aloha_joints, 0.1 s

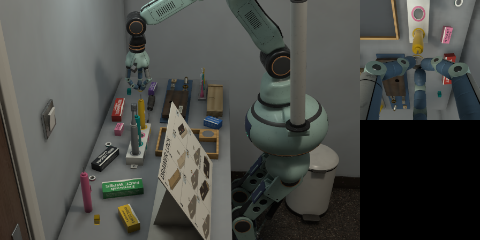R joints -11 23 90 -1 60 41, 509 95 227, 0 0 -100, 87 -50 0, 9, tips 0 -16 146, 9 5 144, -10 6 144. Torso joints 288. Base. Camera 226 1716 1099, 6 -84 -53, -100 -8 0
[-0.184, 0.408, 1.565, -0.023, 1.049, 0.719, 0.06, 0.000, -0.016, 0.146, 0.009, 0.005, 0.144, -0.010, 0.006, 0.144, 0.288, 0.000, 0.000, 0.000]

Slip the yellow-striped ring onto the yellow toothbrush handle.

[-0.183, 0.413, 1.583, -0.027, 1.031, 0.720, 0.00, 0.000, -0.008, 0.142, 0.000, 0.000, 0.139, -0.001, 0.001, 0.139, 0.287, 0.000, 0.000, 0.000]
